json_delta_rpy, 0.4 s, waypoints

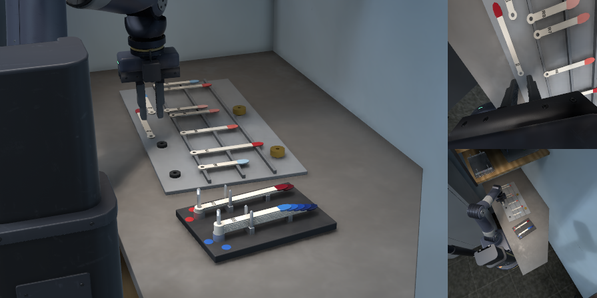R 358 -246 843, -1 -1 -100, -6 -100 1, 21. Base. Camera -954 25 1402, 86 -27 -43, -31 -95 -1

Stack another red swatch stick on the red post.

{"arm": {"position": {"x": 25.0, "y": 0.7, "z": -14.4}, "rotation": {"roll": 0.0, "pitch": -0.5, "yaw": 2.0}}, "base": {"forward": 0.1, "left": 0.0, "turn_left": 0.0}}
